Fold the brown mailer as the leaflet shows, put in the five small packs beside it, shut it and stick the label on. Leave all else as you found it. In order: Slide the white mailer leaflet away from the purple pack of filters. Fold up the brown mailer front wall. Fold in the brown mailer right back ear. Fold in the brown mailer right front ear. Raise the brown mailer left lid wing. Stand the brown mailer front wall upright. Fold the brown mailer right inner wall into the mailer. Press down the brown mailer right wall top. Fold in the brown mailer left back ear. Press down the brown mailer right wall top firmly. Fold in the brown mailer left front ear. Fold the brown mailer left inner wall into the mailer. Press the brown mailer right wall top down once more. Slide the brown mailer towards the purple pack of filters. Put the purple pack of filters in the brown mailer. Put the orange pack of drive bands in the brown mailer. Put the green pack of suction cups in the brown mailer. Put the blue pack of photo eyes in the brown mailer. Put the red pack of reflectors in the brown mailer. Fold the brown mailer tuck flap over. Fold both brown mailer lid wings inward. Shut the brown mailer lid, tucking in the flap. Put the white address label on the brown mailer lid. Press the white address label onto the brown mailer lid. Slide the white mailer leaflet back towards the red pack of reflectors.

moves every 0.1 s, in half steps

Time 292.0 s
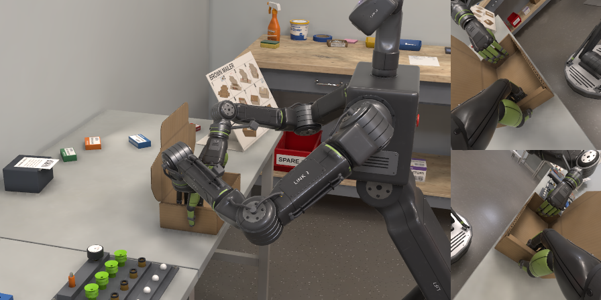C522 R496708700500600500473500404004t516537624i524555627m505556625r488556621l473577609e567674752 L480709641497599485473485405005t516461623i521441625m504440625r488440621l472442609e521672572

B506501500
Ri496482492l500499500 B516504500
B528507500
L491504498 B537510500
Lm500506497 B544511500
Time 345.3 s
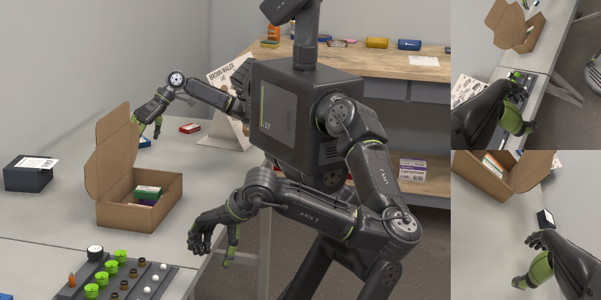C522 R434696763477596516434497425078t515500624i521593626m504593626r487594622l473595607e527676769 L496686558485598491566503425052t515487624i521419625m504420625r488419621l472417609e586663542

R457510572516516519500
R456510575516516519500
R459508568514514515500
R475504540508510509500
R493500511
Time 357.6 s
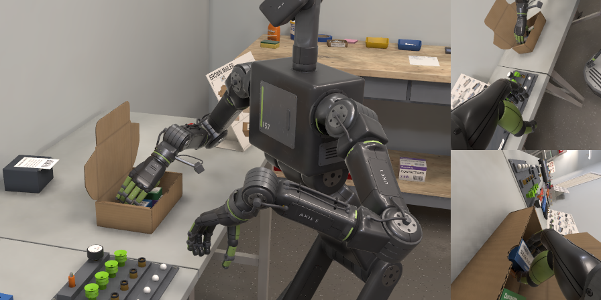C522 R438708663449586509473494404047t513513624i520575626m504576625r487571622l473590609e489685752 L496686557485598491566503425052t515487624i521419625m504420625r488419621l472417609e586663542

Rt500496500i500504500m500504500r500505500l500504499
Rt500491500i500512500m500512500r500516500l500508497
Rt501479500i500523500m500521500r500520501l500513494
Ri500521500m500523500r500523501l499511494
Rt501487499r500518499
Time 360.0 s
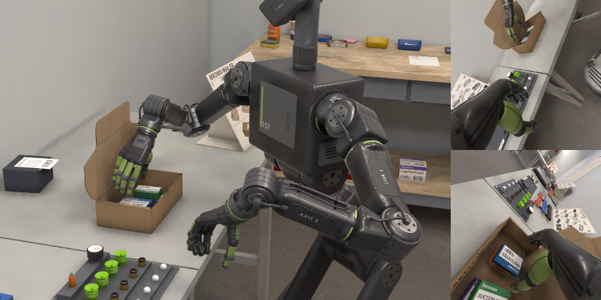C522 R439692664482598502474497404096t515490624i521603625m504603625r487604622l472603603e475675752 L496686557485598491566503425052t515487624i521419625m504420625r488419621l472417609e586663542

R519488556496502486500e533478548
R528498579497502490500e561472571
R530502587498502492500e572476567
R529502585499502491500e578492549
R527502584499502491500e581506531
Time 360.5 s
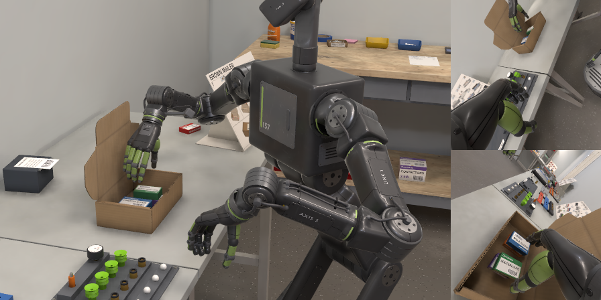C522 R445691682492600499472497404096t515490624i521603625m504603625r487604622l472603603e491671767 L496686558485598491566503425052t515487624i521419625m504420625r488419621l472417609e586663542

R527504584499502491500
R527504584501502490500
R528502590499510491500
R529502599500524496500
R531502607502534499500
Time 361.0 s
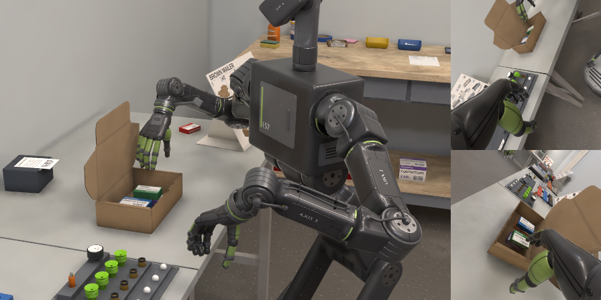C522 R453691708499600497463497407096t515490624i521603625m504603625r487604622l472603603e516675770 L496686558485598491566503425052t515487624i521419625m504420625r488419621l472417609e586663542

R532500609503536498500
R515502596503536498500
R489506576502538499500
R470510564502538499500
R465510558502538499500
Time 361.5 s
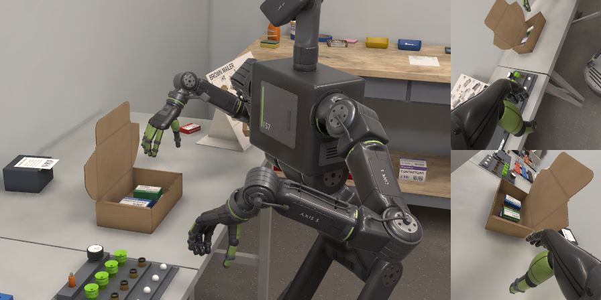C522 R454692732499600499434498425096t515490624i521603625m504603625r487604622l472603603e532678766 L496686558485598491566503425052t515487624i521419625m504420625r488419621l472417609e586663542

R465508558500538500500
R467508559500538500500
R466508557500536500500
R466508557501536502500
R473506553503536501500
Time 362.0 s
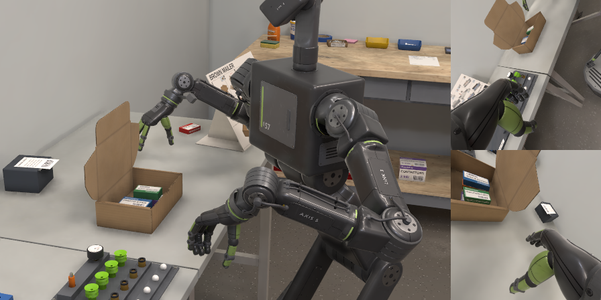C522 R445695746499600499414499450096t515490624i521603625m504603625r487604622l472603603e531679765 L496686558485598491566503425052t515487624i521419625m504420625r488419621l472417609e586663542

R483504545502536499500
R487502540502536499500
R490504538503536501500
R491504540503536501500
R491504540502538499500
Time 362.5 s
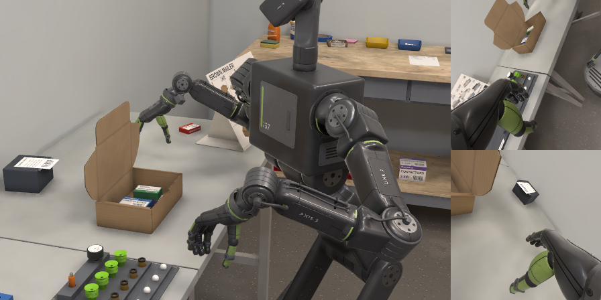C522 R440696759500600501401500485096t515490624i521603625m504603625r487604622l472603603e531681764 L496686558485598491566503425052t515487624i521419625m504420625r488419621l472417609e586663542

R488504539502536499500
R488504539503536501500
R490502538503536501500
R490504538502536499500
R490504538502536499500
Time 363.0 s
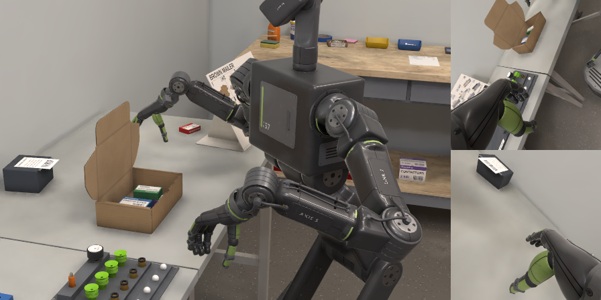C522 R437698770501600502402500520096t515490624i521603625m504603625r487604622l472603603e528682763 L496686558485598491566503425052t515487624i521419625m504420625r488419621l472417609e586663542

R489504541502536499500
R488502539502536499500
R490502538502536499500
R490504538503536501500
R490504538503534501500
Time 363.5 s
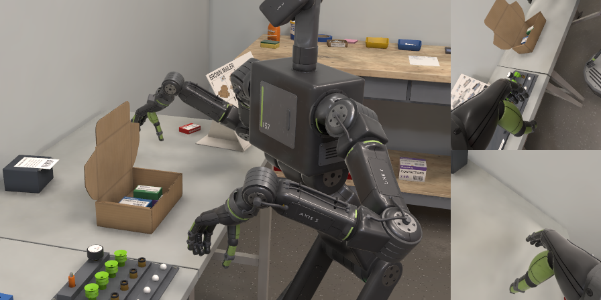C522 R434699781502600503414501552096t515490624i521603625m504603625r487604622l472603603e522683763 L496686558485598490566503425052t515487624i521419625m504420625r488419621l472417609e586663542

R488502539502534499500
R489502541502536499500
R490504538502536499500
R490504538502536499500
R489502541503536501500
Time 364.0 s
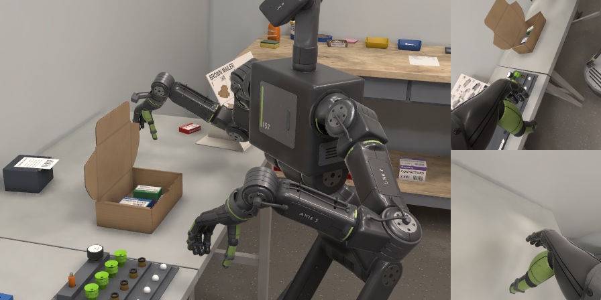C522 R431701792504600503437500577096t515490624i521603625m504603625r487604622l472603603e514683763 L496686558485598490566503425052t515487624i521419625m504420625r488419621l472417609e586663542

R491502540503536501500
R490504538502536499500
R490504538502536499500
R488502539502536499500
R490502538502536499500
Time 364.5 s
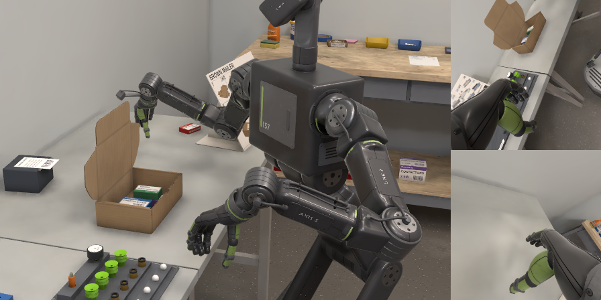C522 R427702804506600502467500594096t515490624i521603625m504603625r487604622l472603603e503681763 L496686558485598490566503425052t515487624i521419625m504420625r488419621l472417609e586663542

R492502530502528499500
hold
R501498502
hold
hold
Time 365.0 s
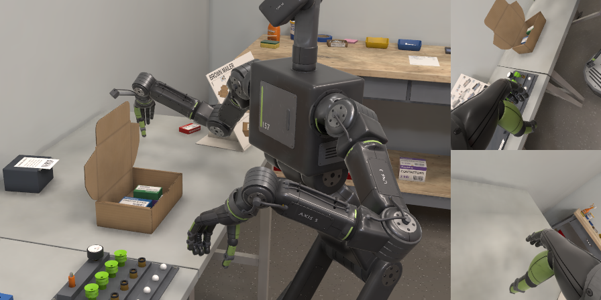C522 R426703808507600502479499598096t515490624i521603625m504603625r487604622l472603603e499679763 L496686558485598490566503425052t515487624i521419625m504420625r488419621l472417609e586663542

hold
hold
R502496496
hold
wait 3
Re486518476
